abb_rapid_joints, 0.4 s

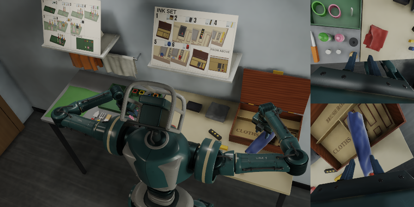R joints 101 76 -107 110 88 -79 59, 416 -377 150, 7 1 -100, -42 -91 -4, 45. L joints 54 94 -56 136 94 -73 32, 317 307 181, 14 -21 -97, -18 -97 19, 33. Torso joints 429. Base. Camera -568 -419 1512, 56 36 -75, 39 -91 -15
T_ROB_R: MoveAbsJ [100.7,76.2,-107.4,110.0,88.1,-78.9,58.8], vmax, fine, tool0;
T_ROB_R: g_MoveTo 44.7;
T_ROB_L: MoveAbsJ [54.4,93.9,-56.1,135.7,94.2,-72.8,32.4], vmax, fine, tool0;
T_ROB_L: g_MoveTo 33.2;
Set_torso [429.1];
Set_base [0.0,0.0,0.0];

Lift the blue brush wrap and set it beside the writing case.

T_ROB_R: MoveAbsJ [101.9,73.3,-110.0,107.2,88.0,-75.8,76.4], vmax, fine, tool0;
T_ROB_R: g_MoveTo 41.7;
Set_base [0.1,0.0,0.0];
